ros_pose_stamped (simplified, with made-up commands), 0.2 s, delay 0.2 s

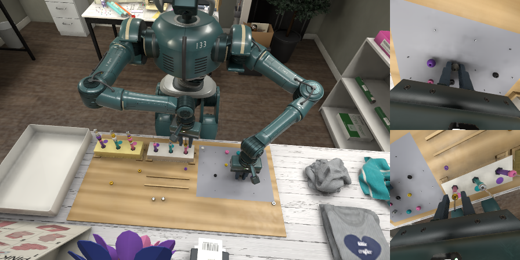R 359 26 916, 1 0 -100, -16 -99 -1, 28. L 440 262 824, 0 -1 -100, 0 -100 1, 18. Base. Camera 886 74 1647, -64 -2 -77, -6 100 3
right_pose: {position: {x: 0.3591, y: 0.0256, z: 0.9161}, orientation: {x: -0.997, y: 0.079, z: -0.002, w: 0.002}}
right_gripper: {position: 0.0281}
left_pose: {position: {x: 0.4405, y: 0.2621, z: 0.8241}, orientation: {x: 1.000, y: 0.000, z: 0.000, w: 0.005}}
left_gripper: {position: 0.0183}
base: {forward: 0.0000, left: 0.0000, turn_left: 0.000}

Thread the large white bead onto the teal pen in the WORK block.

right_pose: {position: {x: 0.3591, y: 0.0256, z: 0.9286}, orientation: {x: -0.997, y: 0.079, z: -0.002, w: 0.002}}
left_gripper: {position: 0.0131}
base: {forward: 0.0001, left: -0.0001, turn_left: 0.000}
